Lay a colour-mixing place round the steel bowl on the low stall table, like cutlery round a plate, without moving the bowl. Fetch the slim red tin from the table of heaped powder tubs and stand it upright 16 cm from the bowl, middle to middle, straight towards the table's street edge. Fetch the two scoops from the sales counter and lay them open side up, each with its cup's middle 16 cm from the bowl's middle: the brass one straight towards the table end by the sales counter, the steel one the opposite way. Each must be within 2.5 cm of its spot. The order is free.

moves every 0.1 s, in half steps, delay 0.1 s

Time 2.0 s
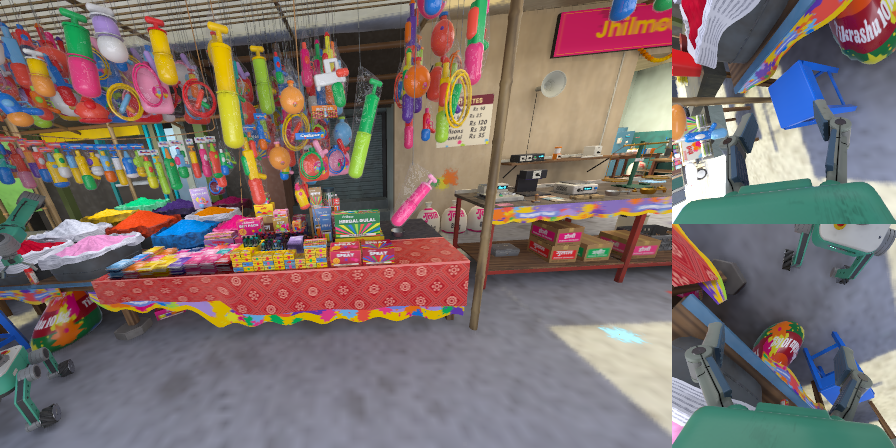C518 R000656590500600500425500434116e000536615 L000650560459565564579560490068e000550471

L479516506556462474500
L482516505556464474496
L482516505554464472500
L484516505554464472497
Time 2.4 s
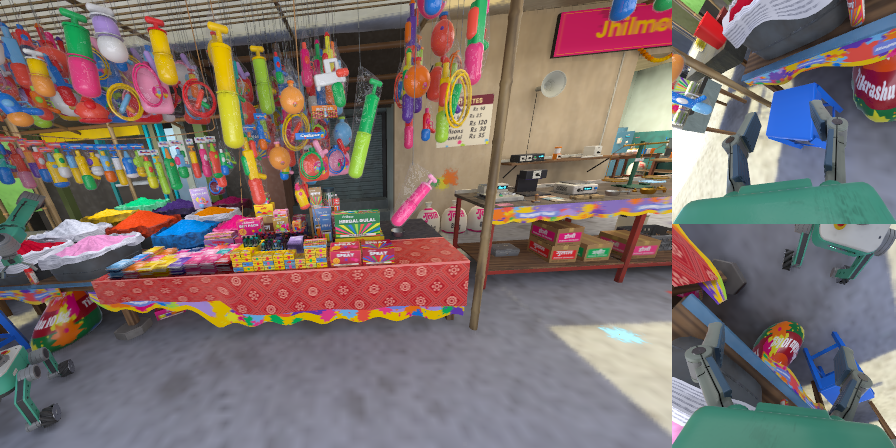C518 R000656590500600500425500434116e000536615 L000654561450546573585540534061e000574459

L483516507554464474500
L483518507554464474500
L488512505542474481500
L498504502521488492500
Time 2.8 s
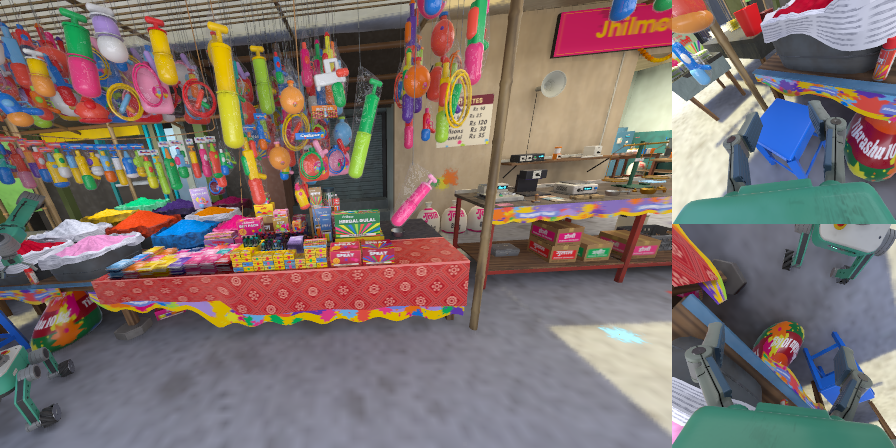C518 R000656590500600500425500434116e000536615 L000659562438529573577505564058e000593457

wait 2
L502496500500500500500
hold
L502498500
R504506498e498510502 L502506500e502508504
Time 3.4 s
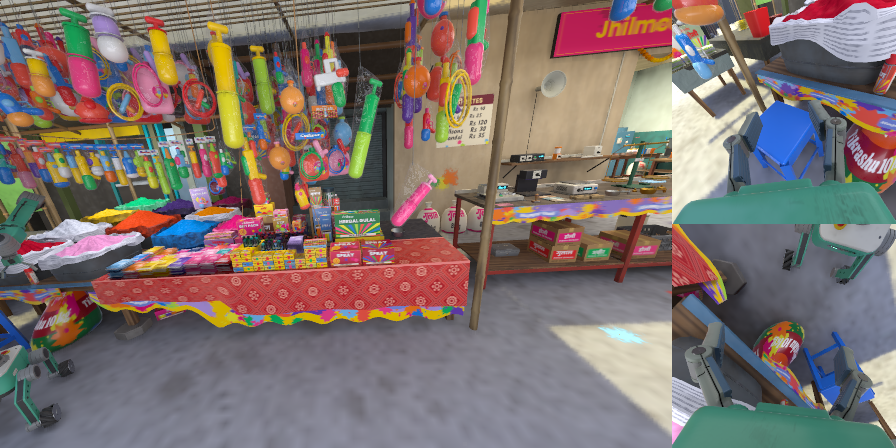C518 R000656590500600500425500434116e000536615 L000659562436526572575500566058e000596458

R502520500e498524502 L504518500e500522504
R502534500e500540502 L502534498e500536504
R502546500e498550504 L502546498e502546504
R502552498e492554503 L502550500e502550506
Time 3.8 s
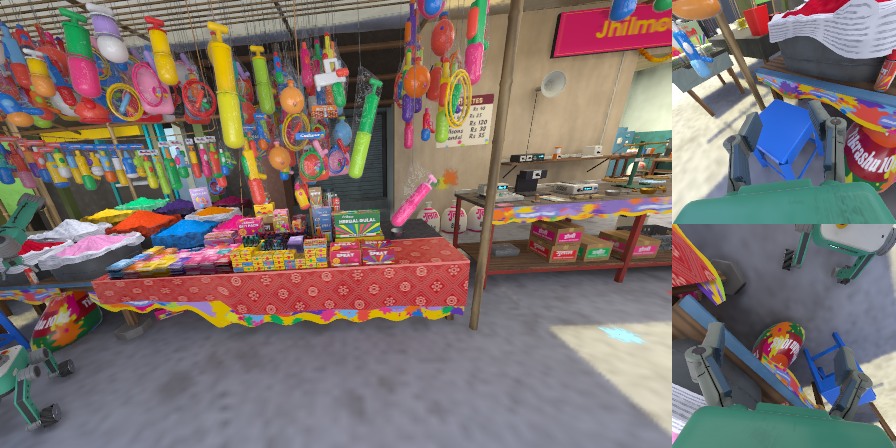C518 R000661590500600500425500434116e000540615 L000663562436526572575500566058e000601458

R502550498e492552503 L502548500e502550506
R502544500e498548502 L502542500e502546504
R502538500e502546502 L502538498e500544502
R502538500e502544502 L502536500e500542502
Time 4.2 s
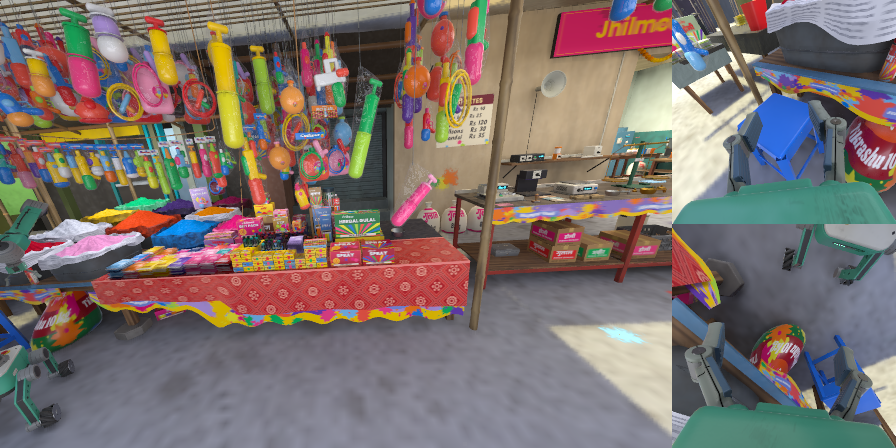C518 R000671590500600500425500434116e000550615 L000673562436526572575500566058e000611458

R502540498e500544502 L502538500e500544502
R502542500e498546502 L502540500e500544502
R502538500e500544502 L502538498e500542502
R502536500e500542502 L502536498e500540502
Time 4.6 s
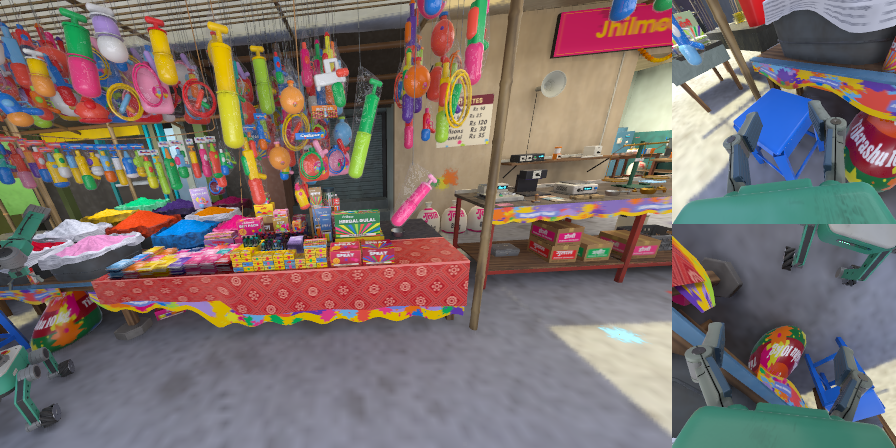C518 R000681590500600500425500434116e000559615 L000683562436526572575500566058e000620458

R502534498e502540502 L502532500e500538502
R502526498e508536501 L502524500e500534500
Re508522501 L502508500e498520500
R504500500
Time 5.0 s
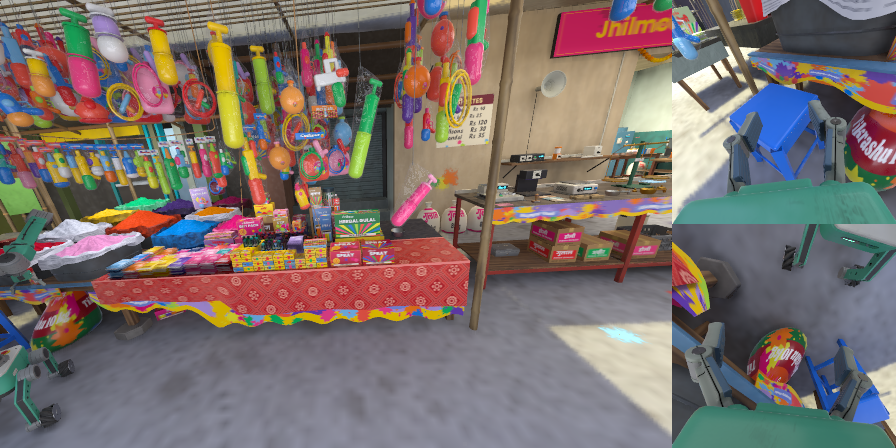C518 R000688590500600500425500434116e000567615 L000691562436526572575500566058e000627458

hold
hold
hold
hold
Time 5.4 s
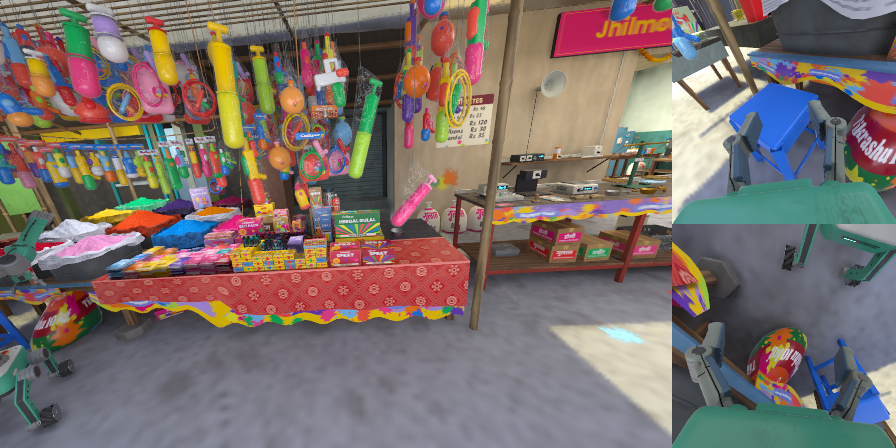C518 R000688590500600500425500434116e000568615 L000691562436526572575500566058e000628458

B501503495
B502510485
R500498498 B505518472
B507525461
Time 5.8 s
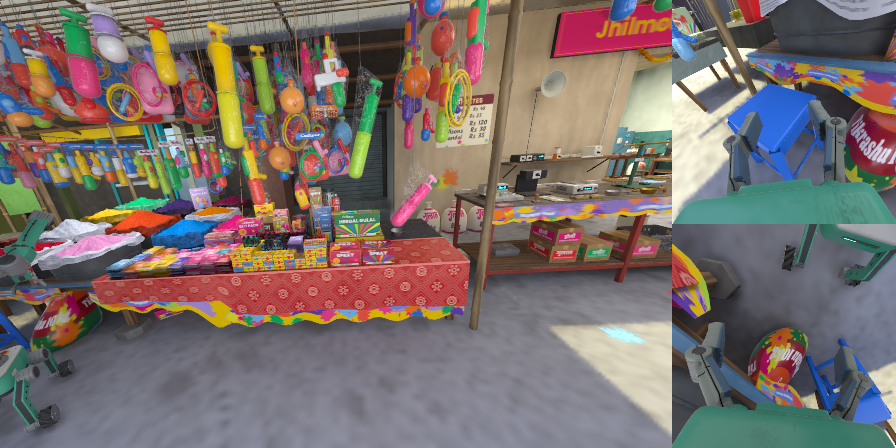C518 R000688590500600500424500435116e000568614 L000690564437526573576500565058e000628460

B509532450
B511538440
B513542433
B515546427
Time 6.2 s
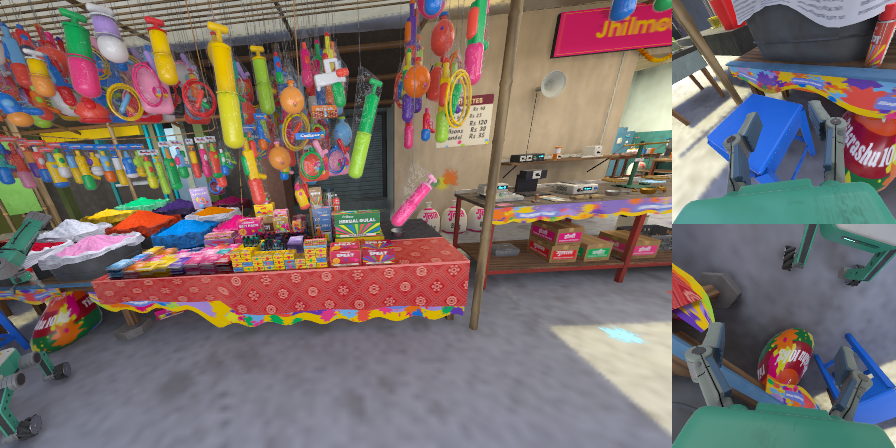C518 R000688586500600500416500446116e000568604 L000690580448526581584500554058e000628475

B516548422
B516550419
B516550418
B516549420
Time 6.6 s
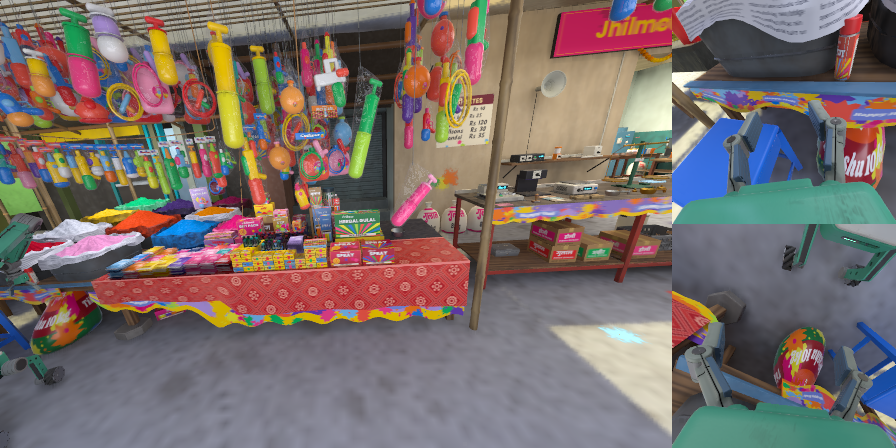C518 R000688581500600500406500466116e002568587 L000691605467526591594500534058e000628505

B516547423
B514544429
B512540436
B510535445
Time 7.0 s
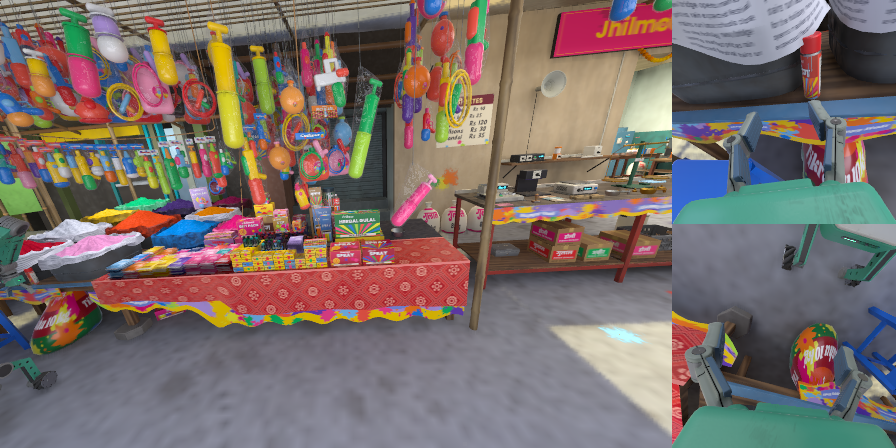C518 R000688575500600500401500488116e003568569 L000691628488526596599500512058e000628537

B508528455
B506521465
B504514477
hold
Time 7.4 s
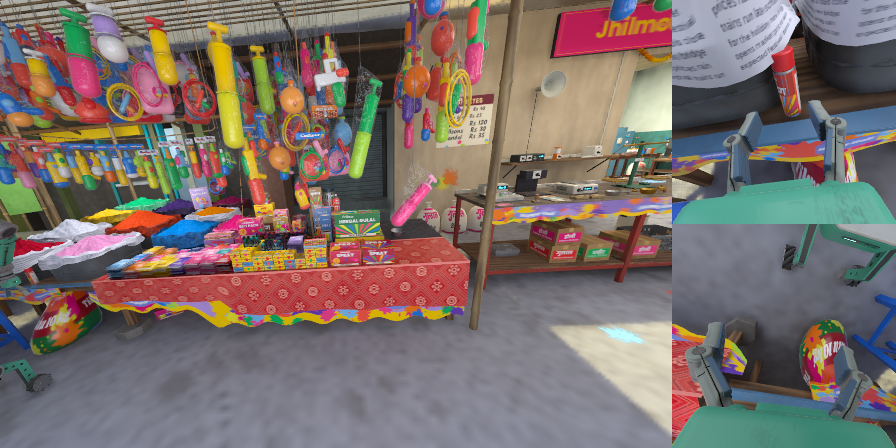C518 R000688572500600500400500502116e002568558 L000691642501526596600500499058e000628559

hold
hold
hold
hold
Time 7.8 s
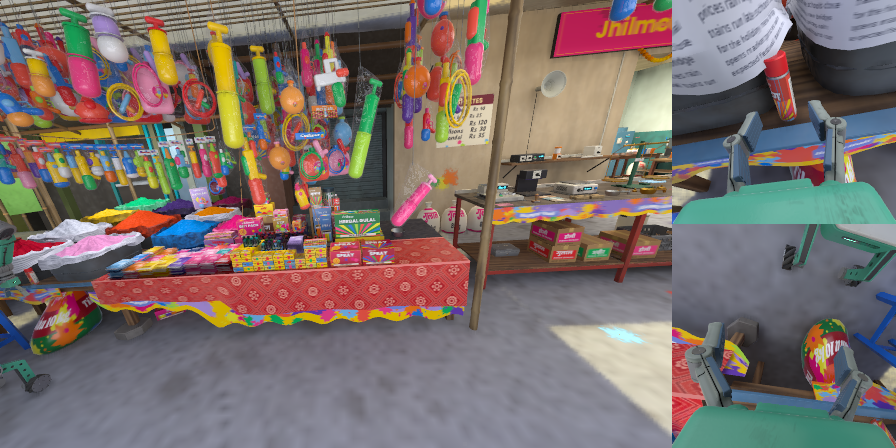C518 R000688571500600500400500503116e002568557 L000691643503526596600500497058e000628562

hold
L501514514504496500500
L503530532506494500500
L505540541508492501500
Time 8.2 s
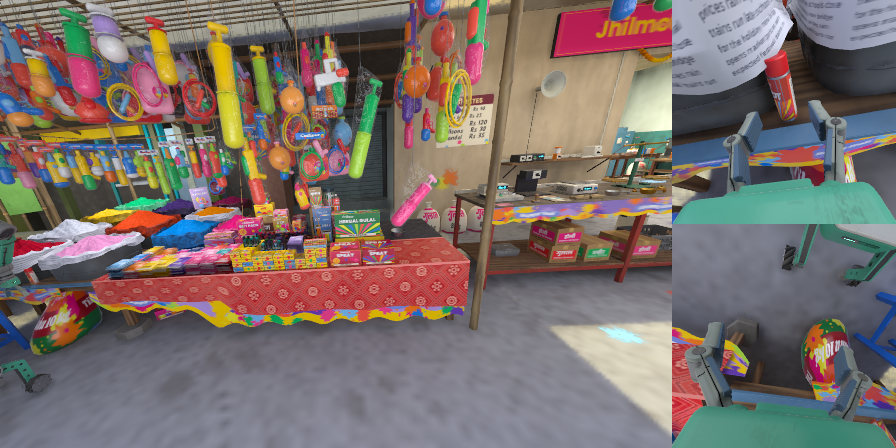C518 R000688571500600500400500503116e001568557 L000692644502525597600500498058e000629562

L503538540508492501503
L503540536508492499500
L503536536508492499500
L504522522506494500500
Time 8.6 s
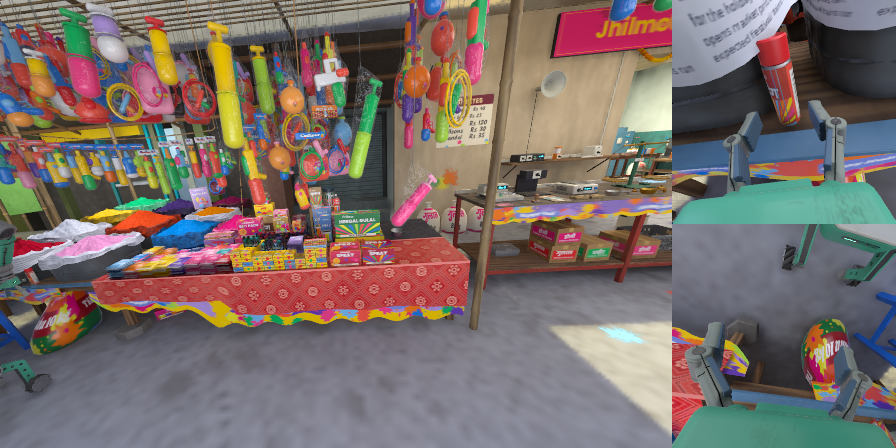C518 R000688571500600500400500503116e001568557 L000700652497521598600500503058e000637567

hold
hold
hold
hold
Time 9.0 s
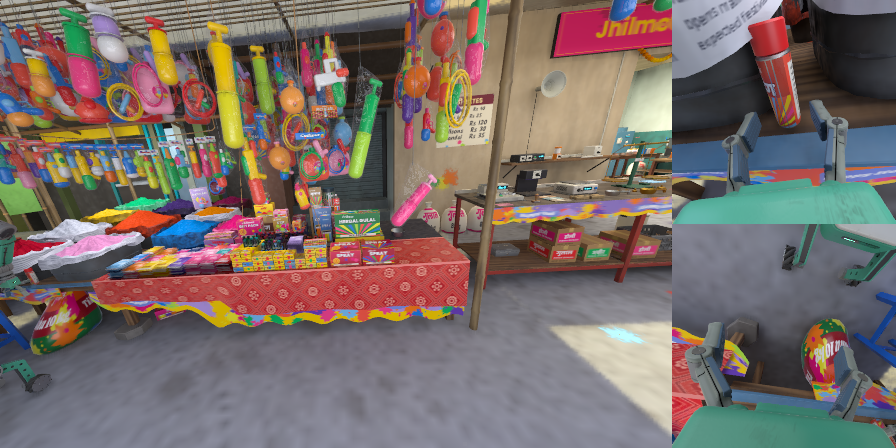C518 R000688571500600500400500503116e001568557 L000704656494517598600500506061e000640568

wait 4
L502494498
hold
L502494498
hold
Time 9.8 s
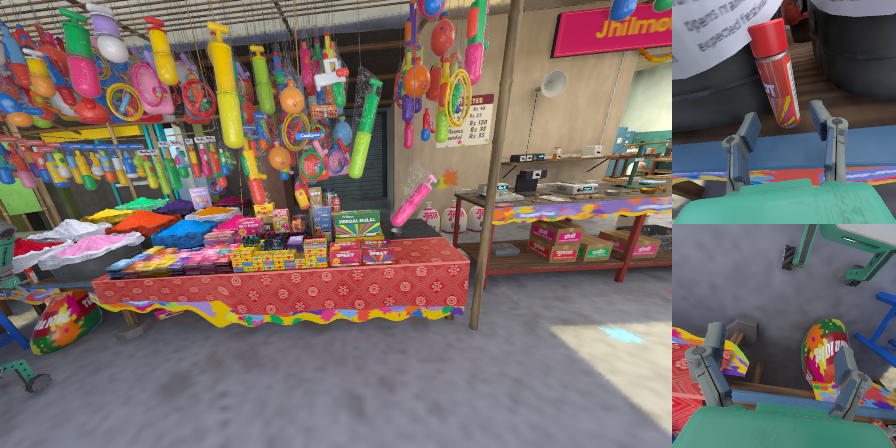C518 R000688571500600500400500503116e001568557 L000704656494517598600500506061e000640568

hold
L499502518500496500500
L497510536500490500500
L499512544500488500500
L497510542500490500500
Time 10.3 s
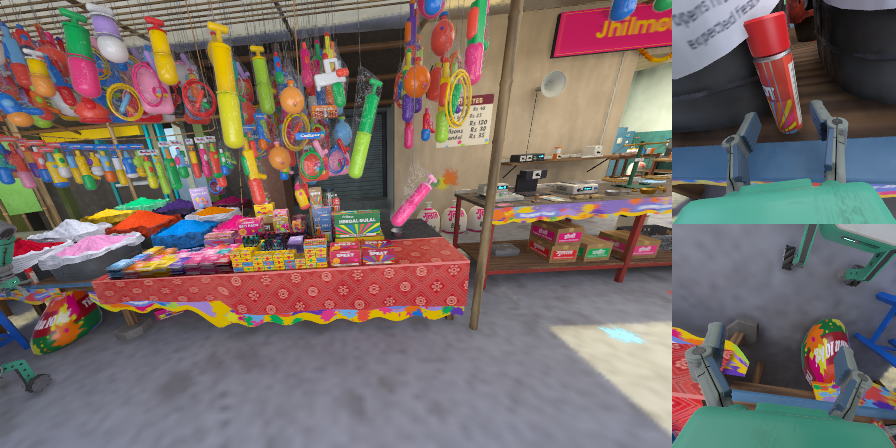C518 R000688571500600500400500503116e001568557 L000705661490517598599500510061e000641570

L495504540500494500500
L495500536500496500500
L497498534
L495496532
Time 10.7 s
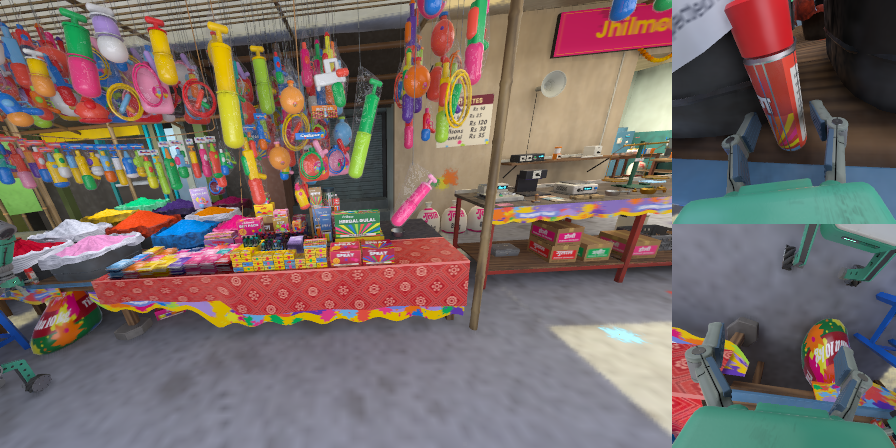C518 R000688571500600500400500503116e001568557 L000707670486517597599500515061e000644572

L498496520
hold
hold
L500496496500500500460
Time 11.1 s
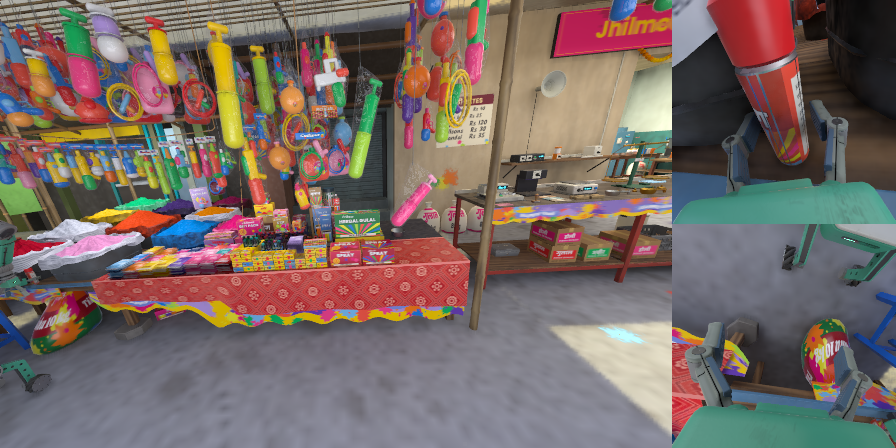C518 R000688571500600500400500503116e001568557 L000707673485517597599500515061e000644573

L500496498500500500460
L500496498500500500460
L500496498500500500460
L500496498500500500460
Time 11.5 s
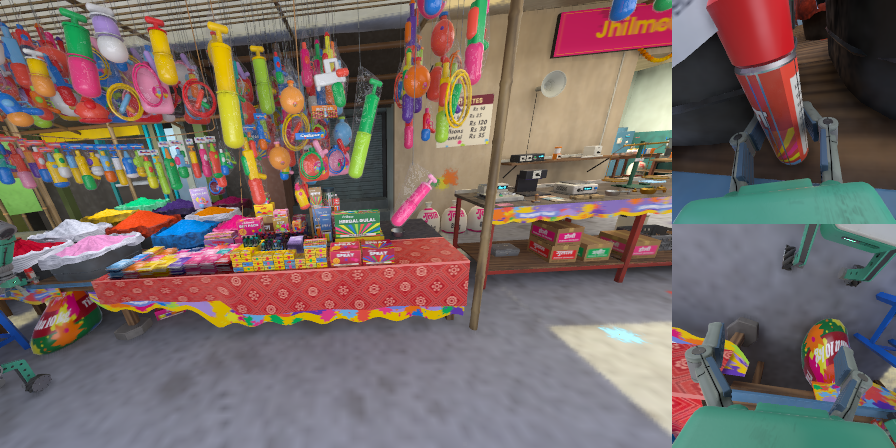C518 R000688571500600500400500503116e001568557 L000707673486517597599500515039e000644573

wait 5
L511494493
L521492486
L528484480
L526474480
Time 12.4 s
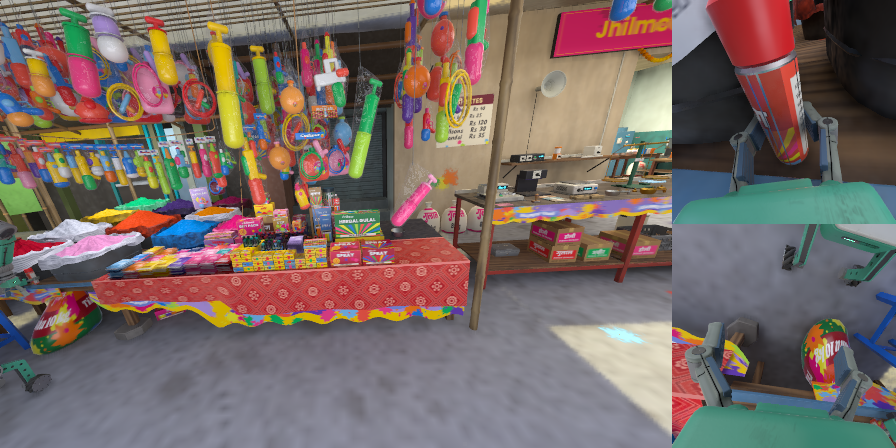C518 R000688571500600500400500503116e001568557 L000707672486518597599500515039e000644573

L520464474
L515458465
L508450452
L505444442
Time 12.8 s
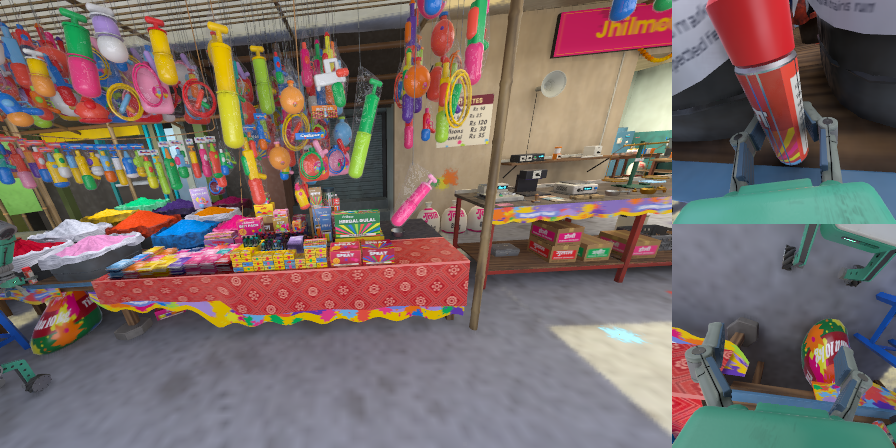C518 R000688571500600500400500503116e001568557 L000701667486518597599500515039e000641573

L501440432
L500436424
L500430420
L502424420502496502500
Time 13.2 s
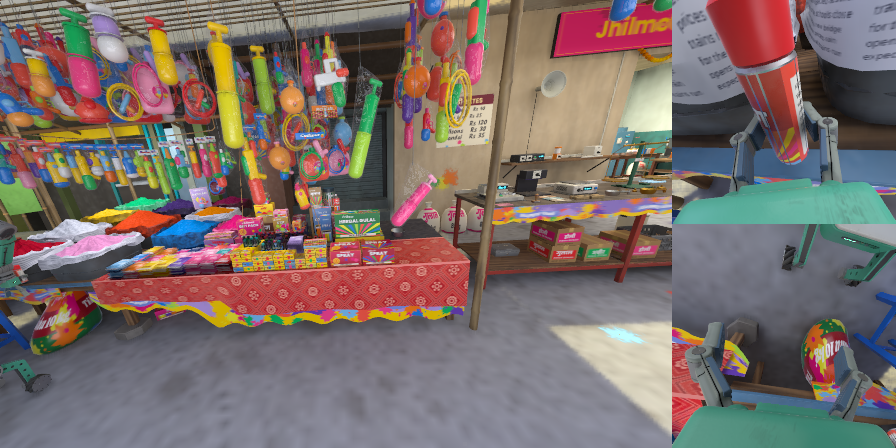C518 R000688571500600500400500503116e001568557 L000690653486518597599500514039e000634570

L504420420502494502500
L506418420500494500500
L506418420500494500500
L506422424
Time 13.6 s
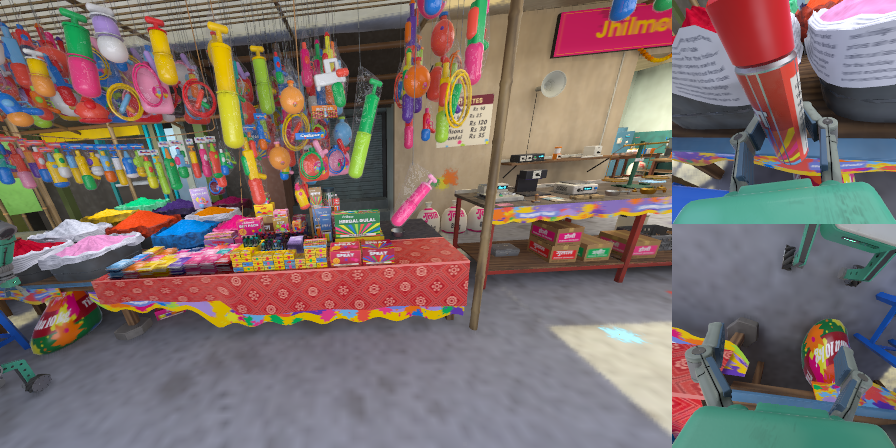C518 R000688571500600500400500503116e001568557 L000676638484518597599500517039e000626567

L506448450502496502500
hold
hold
L500496500
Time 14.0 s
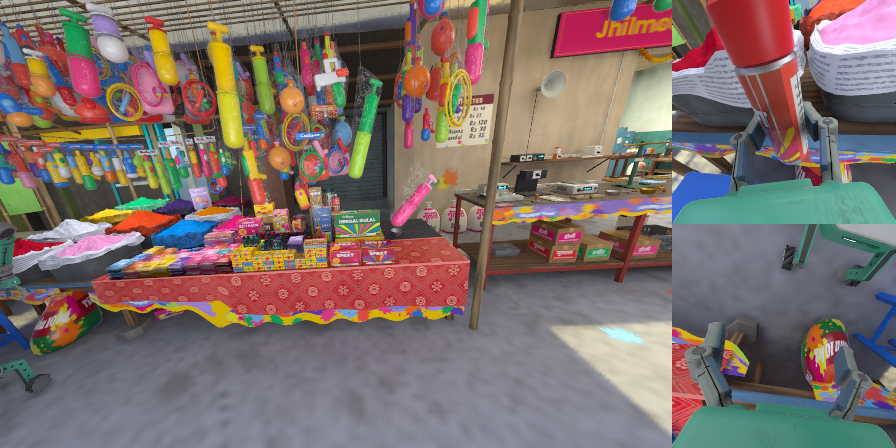C518 R000688571500600500400500503116e001568557 L000664626481517597598501519039e000622566

hold
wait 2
B500499500
B499496500
B498491500
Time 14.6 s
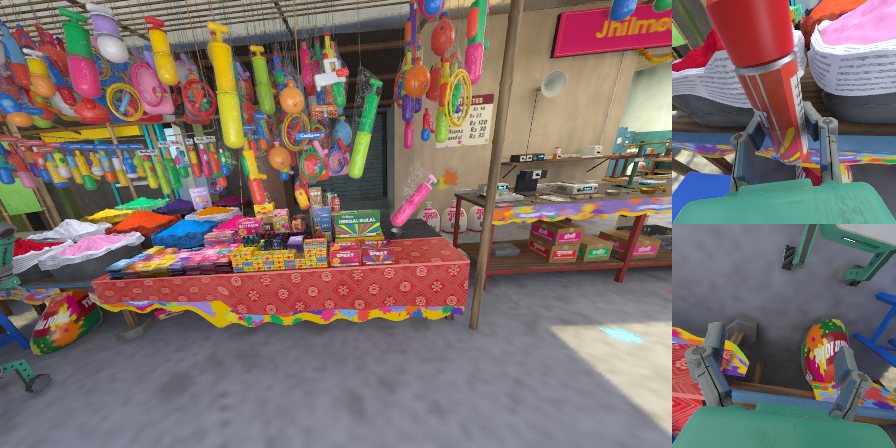C518 R000688571500600500400500503116e001568557 L000664626481517597598501520039e000622566

B497486500
B495481500
B494477500
B493472500
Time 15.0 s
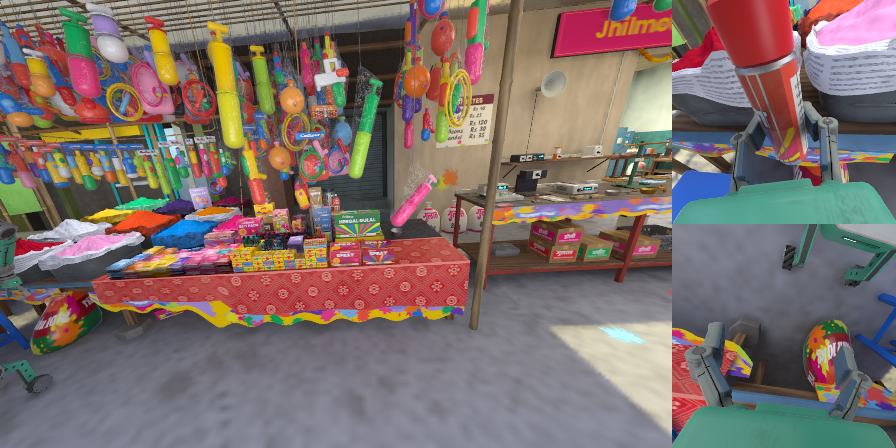C518 R000688570500600500400500503116e006568556 L000664625481517597598501520039e000622565

B492468500
B491464500
B490460501
B489457501
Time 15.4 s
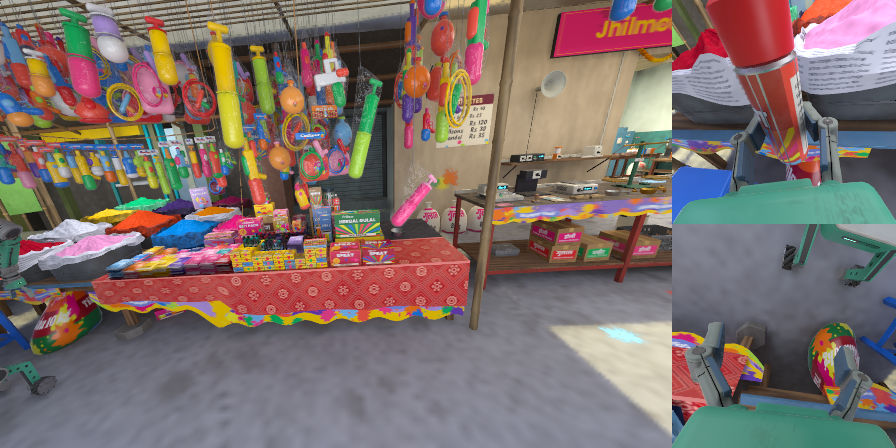C518 R000688566500600500400500503116e019568552 L000664621481517597598501520039e000622561

B488453500
B487449500
B487445501
B486441501
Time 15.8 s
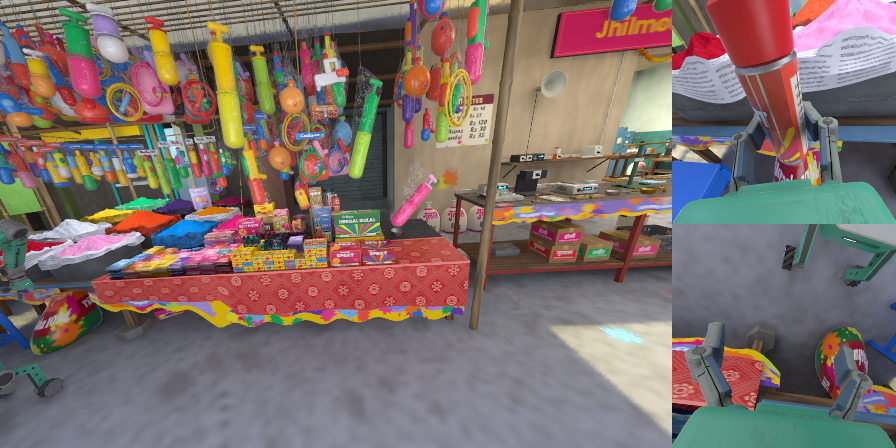C518 R000688560500600500400500503116e038568547 L000664615480517597598501520039e000622555

B485439500
B484436500
B483434500
B482431501
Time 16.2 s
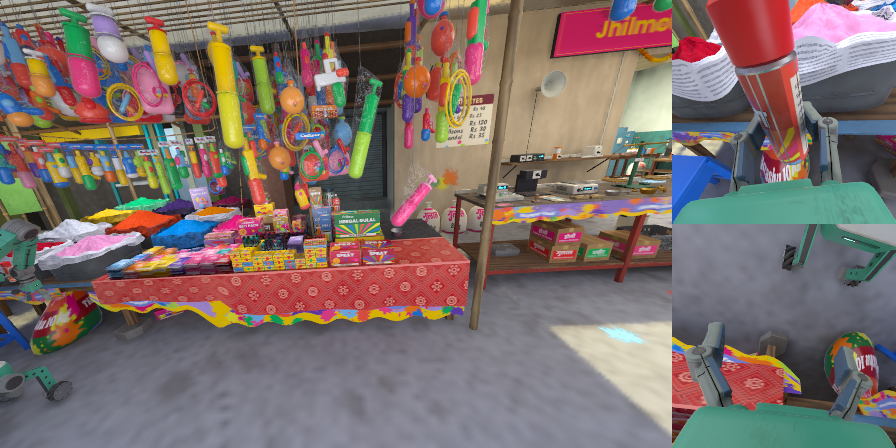C518 R012688554500600500400500503116e064568540 L000664608480517597598501520039e000622548

B482430501
B482428501
B482426500
B482425500
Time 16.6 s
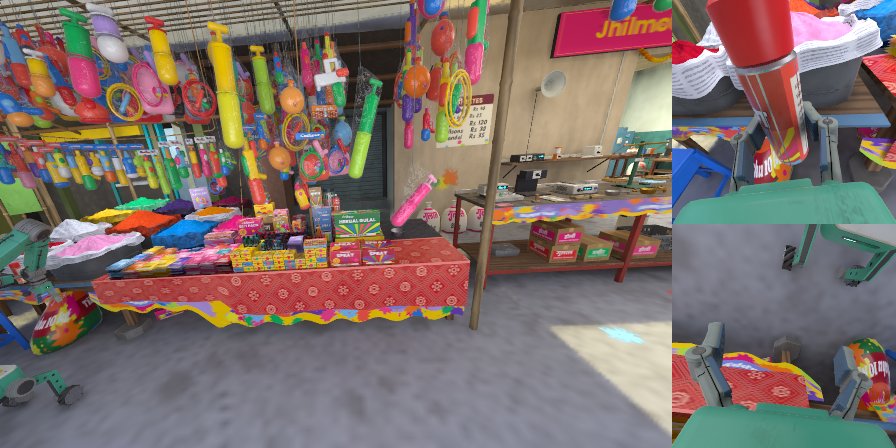C518 R040688545500600500400500503116e092568532 L000664600480517596598501520039e000622540

B481424501
B481424501
B481424501
B481424500
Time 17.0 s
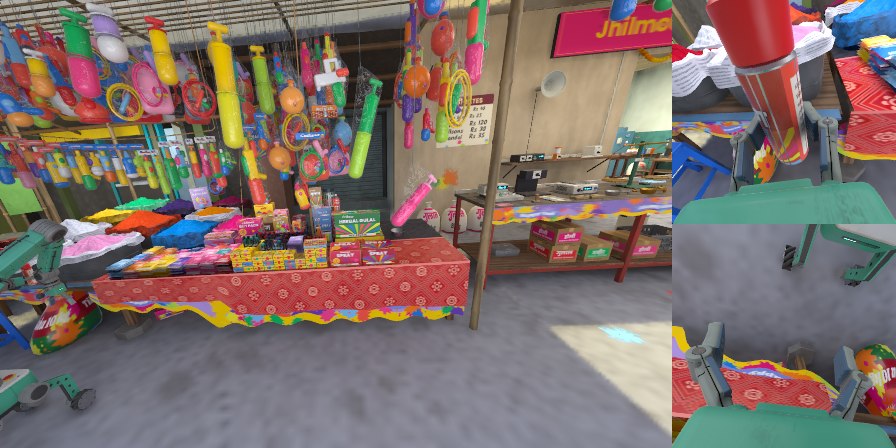C518 R072688537500600500400500503116e123568523 L000664591480517596598501520039e000622531

B481424500
B481424501
B481426501
B482427501
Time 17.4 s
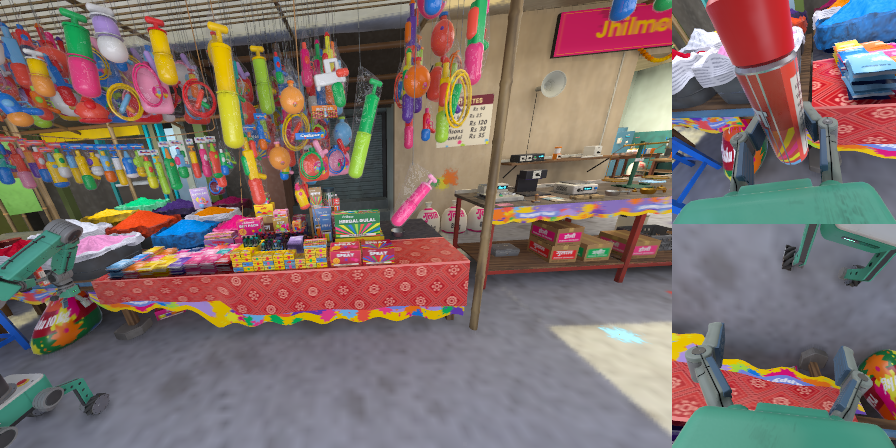C518 R103688528500600500400500502116e155568515 L000664582480517596598501520039e000622522

B482428500
B483430500
B483433501
B484435501
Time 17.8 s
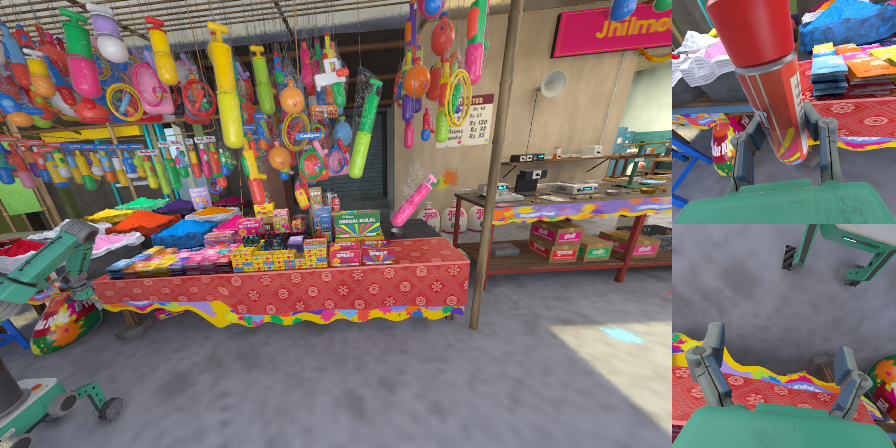C518 R133688520500600500400500502116e184568507 L023664574480517596598501521039e000622513

B484438500
B485440500
B486443501
B487447501
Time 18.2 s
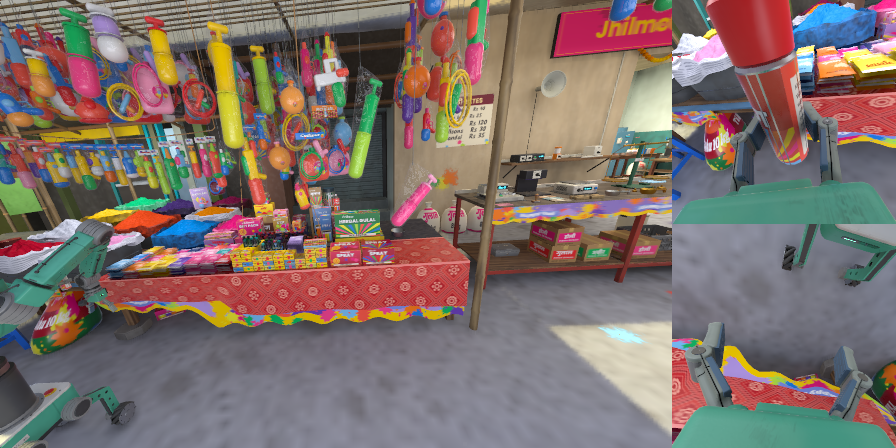C518 R159688513500600500400500502116e210568500 L049664567479517596598501521039e000622506

B488451500
B488454500
B489458500
B490462500
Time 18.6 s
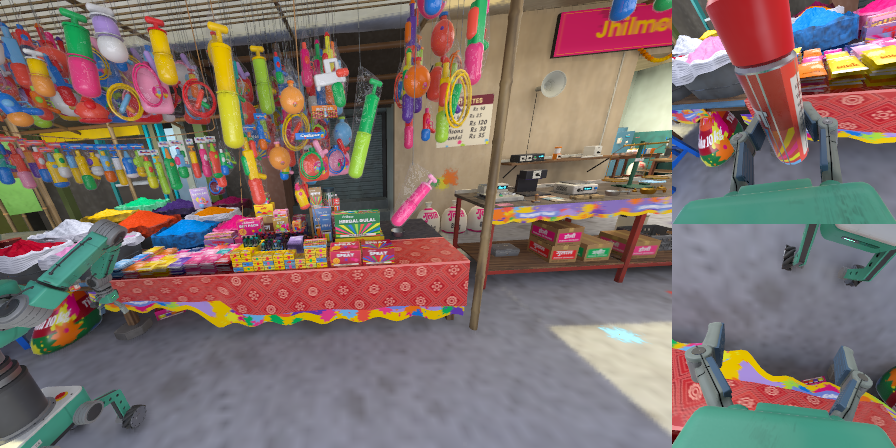C518 R178688508500600500400500502116e231568494 L068664562479517596598501521039e003622500

B492466500
B493470501
B494475501
B495480500
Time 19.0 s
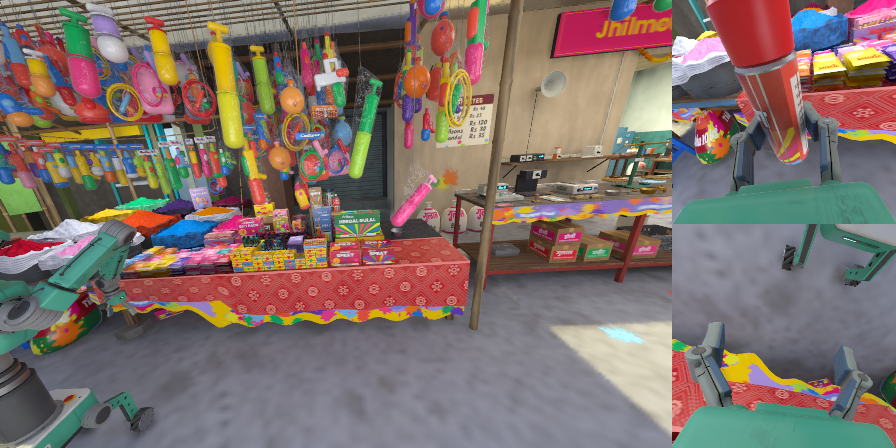C518 R195688503500600500400500502116e246568490 L085664557479517596598501521039e018622496

B496484500
B497489500
B498494500
B499497500
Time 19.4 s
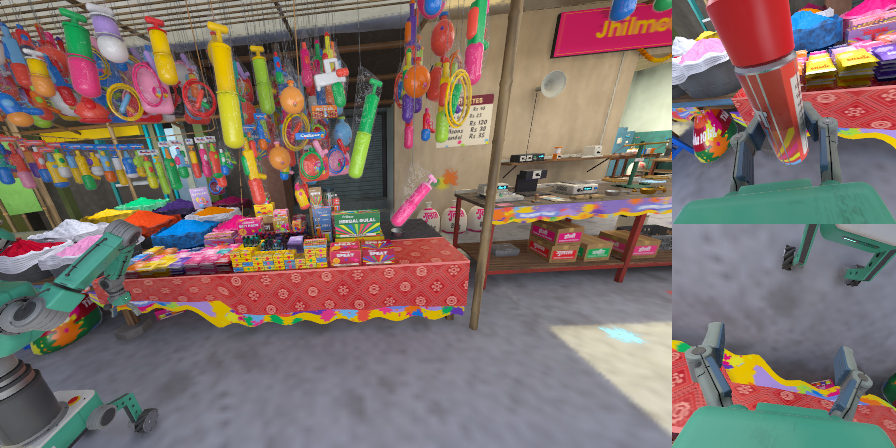C518 R202688501500600500400500502116e253568489 L092664555479517596598501521039e025622494

B500496500
B499493500
B498487500
B497482500
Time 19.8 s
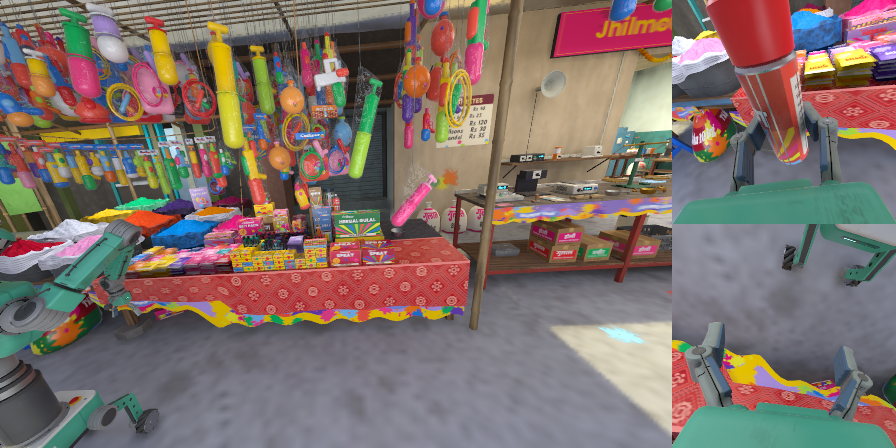C518 R202688501500600500400500502116e254568488 L092664555479517596598501521039e027622493

B497477500
B496472500
B495468500
B494464500
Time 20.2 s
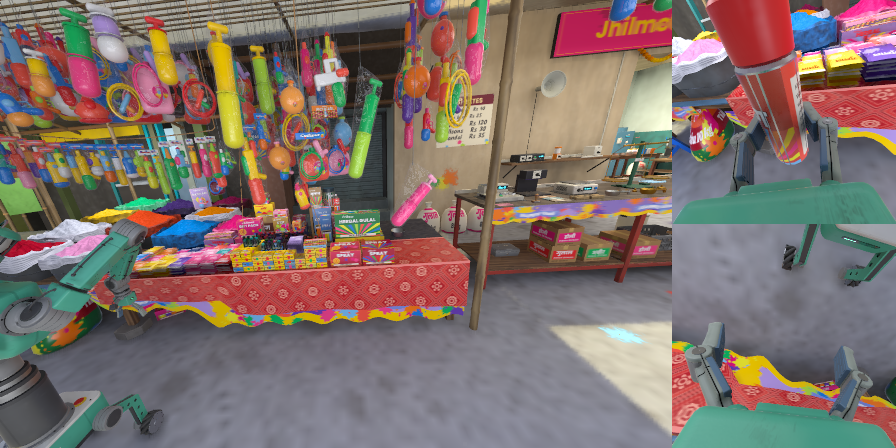C518 R212688500500600500400500502116e264568486 L102664553479517596598501521039e036622492

B494460500
B493456500
B492451500
B492447500
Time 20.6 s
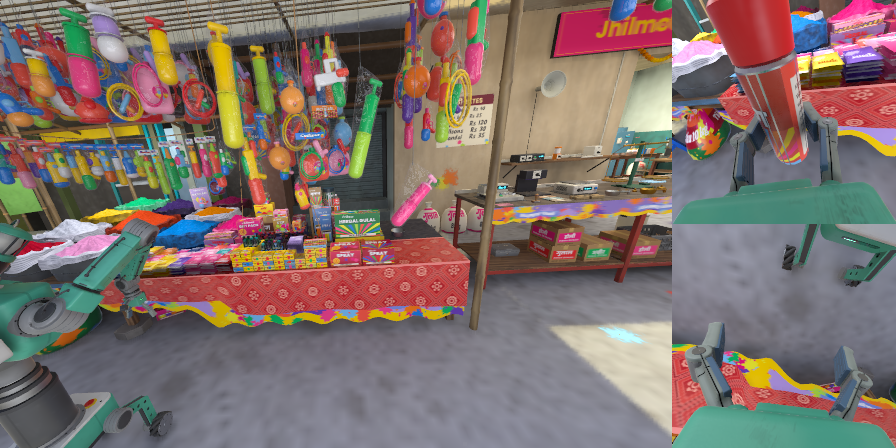C518 R226688497500600500400500502116e281568483 L116664551479517596598501521039e053622489

B492444500
B491441500
B490438500
B490435500
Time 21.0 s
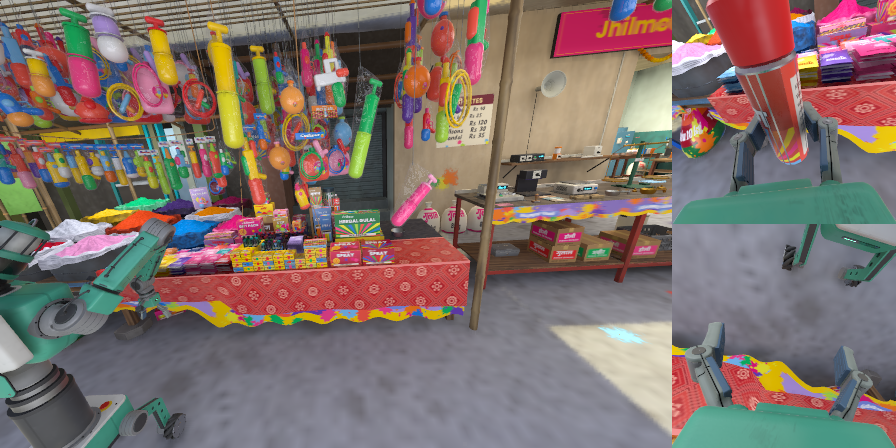C518 R252688493500600500400500502116e304568480 L142664546479517596598501521039e076622485

B490432500
B489430500
B489428500
B488427500
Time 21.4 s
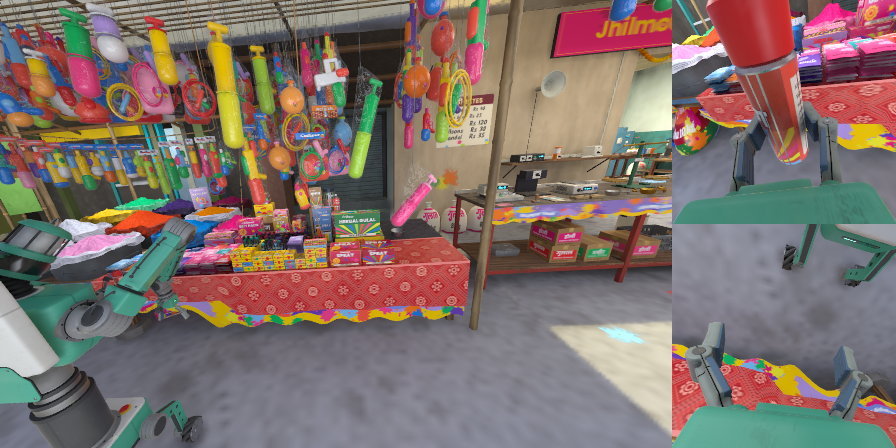C518 R280688488500600500400500502116e331568475 L169664541479517596598501521039e103622481

B488425500
B488424500
B488423500
B488423499
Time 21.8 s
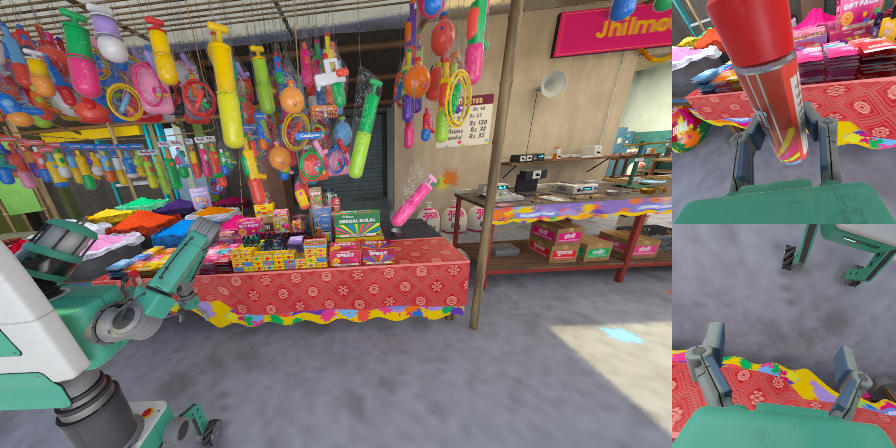C518 R311688482500600500400500502116e362568469 L200664536479517596598501521039e134622475

B488422499
B488422500
B488423500
B489423500
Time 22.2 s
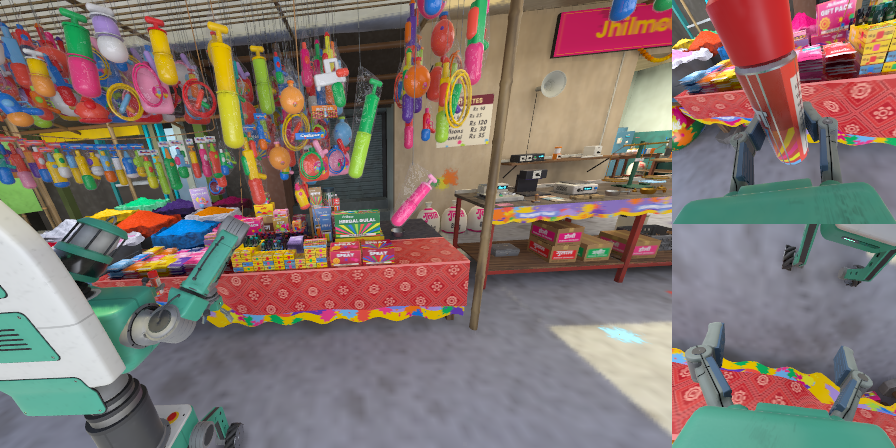C518 R343688477500600500400500502116e395568463 L233664530479517596598501521039e167622469

B489425500
B489426500
B488428500
B489430500
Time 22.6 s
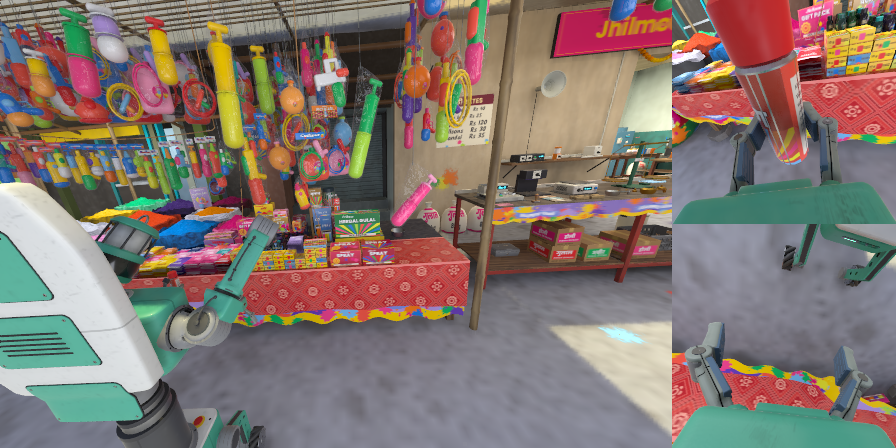C518 R375688471500600500400500502116e426568458 L265664525479517596598501521039e198622464

B490433500
B490435500
B490438500
B491440500
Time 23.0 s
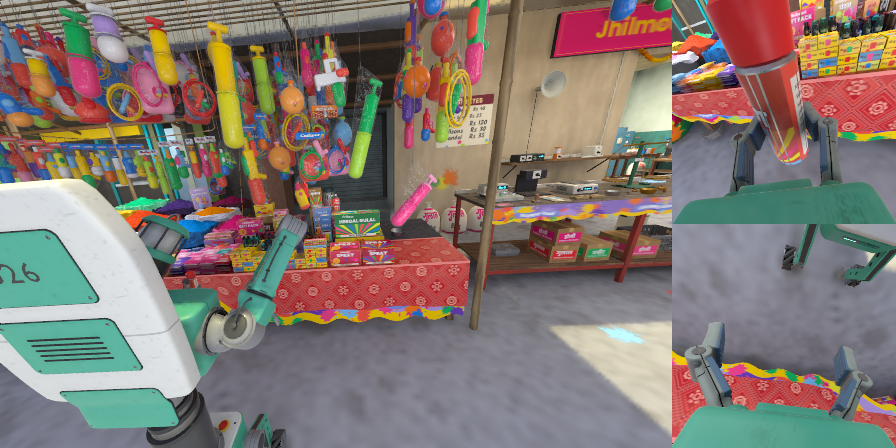C518 R403688466500600500400500502116e454568453 L293664520479517596598501521039e227622459

B491444500
B492447500
B492451500
B493455500
